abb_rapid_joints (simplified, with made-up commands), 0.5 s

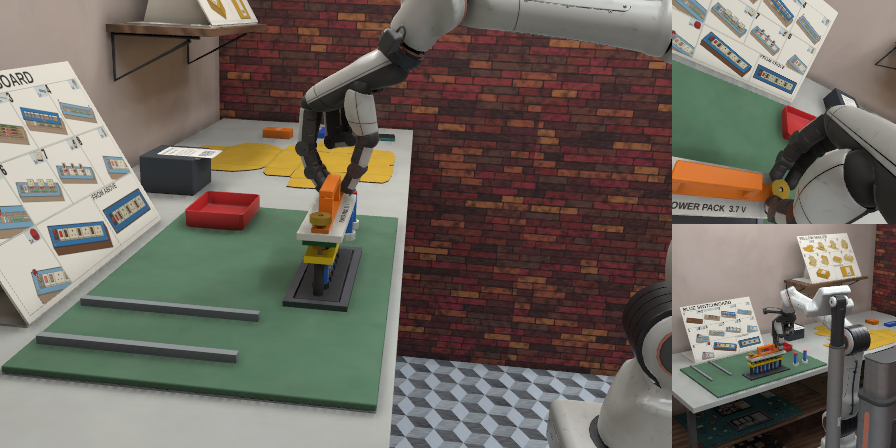R joints 4 -14 99 -33 72 2, 541 -60 130, -2 0 -100, 92 -40 -2, 17, tips 23 48 175, 33 86 177, 8 87 177, -14 57 90, -30 57 81. Torso joints 196. Base. Camera 439 895 368, 10 -95 -30, -99 -12 4
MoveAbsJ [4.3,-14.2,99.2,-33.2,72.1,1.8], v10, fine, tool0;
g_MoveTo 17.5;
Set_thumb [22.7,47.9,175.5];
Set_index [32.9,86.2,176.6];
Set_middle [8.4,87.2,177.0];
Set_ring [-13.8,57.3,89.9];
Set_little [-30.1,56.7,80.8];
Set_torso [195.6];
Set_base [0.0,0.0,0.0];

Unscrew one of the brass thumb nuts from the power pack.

MoveAbsJ [17.2,-11.5,96.8,-1.6,74.3,-54.3], v300, fine, tool0;
g_MoveTo 1.8;
Set_thumb [22.7,68.6,168.7];
Set_index [31.8,78.0,174.0];
Set_middle [8.4,76.4,172.3];
Set_ring [-14.7,58.6,82.1];
Set_little [-29.8,58.2,75.3];
